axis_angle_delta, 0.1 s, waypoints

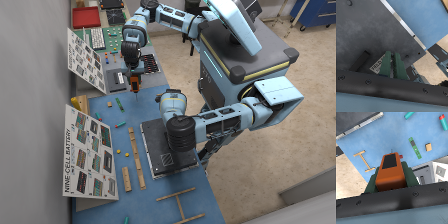R 432 -198 245, 0 -1 -100, 98 -18 0, 42. L 282 0 95, 0 0 -100, -87 -50 0, 8. Base. Camera 514 549 988, -21 -55 -81, -95 30 5

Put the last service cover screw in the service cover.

right position: 0.0 -0.1 0.1; rotation: 0.49 -0.87 0.05 0.1; gripper: 3.0
left position: -2.6 -1.9 -0.2; rotation: -0.92 -0.20 -0.33 0.5; gripper: 0.0
base: 0.0 0.0 -0.1
